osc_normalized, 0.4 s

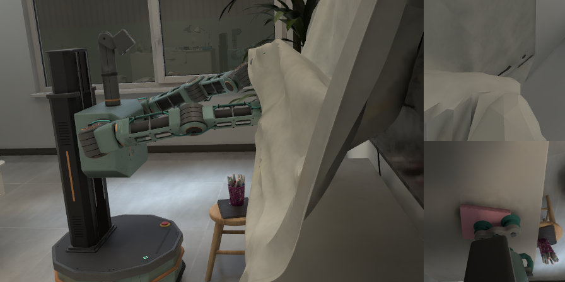R 720 -224 589, 10 0 -100, -99 -3 -10, 0. L 740 -216 1050, 72 -51 47, -69 -55 47, 40. Camera 727 -1664 1114, -16 96 -24, 99 15 -6

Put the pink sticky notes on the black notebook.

[-0.026, -0.002, 0.116, 0.004, -0.042, 0.001, 1.00, 0.000, 0.000, 0.000, 0.000, 0.000, 0.000, -1.00]
